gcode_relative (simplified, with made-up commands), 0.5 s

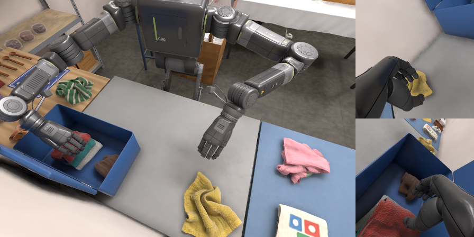R 621 -244 910, 0 3 -100, 12 99 3, 53, tips 15 12 124, 21 80 126, 4 80 125, -12 81 121, -27 83 110. L 521 260 942, 18 -8 -98, -90 40 -20, 36, tips 15 -21 124, 21 -73 125, 4 -73 125, -12 -73 122, -28 -75 110. Base. Camera 786 221 1514, -53 -14 -84, -25 97 0

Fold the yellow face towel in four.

T1 G91 G1 X-7.1 Y-18.7 Z41.6 A-2.6 B0.8 C-6.9 S53.2
T2 G91 G1 X26.6 Y26.9 Z-10.2 A1.3 B4.5 C12.0 S44.0
